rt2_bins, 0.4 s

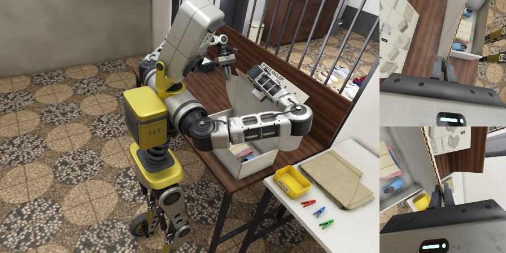R 516 -85 1162, 69 -1 -72, 72 -1 69, 8. L 556 276 1065, 0 -57 -82, -100 1 -1, 8. Base. Camera -370 -746 1824, 43 63 -64, 86 -50 8

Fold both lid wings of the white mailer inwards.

0 125 128 125 128 100 128 236 128 128 128 128 128 128 234 128 128 128
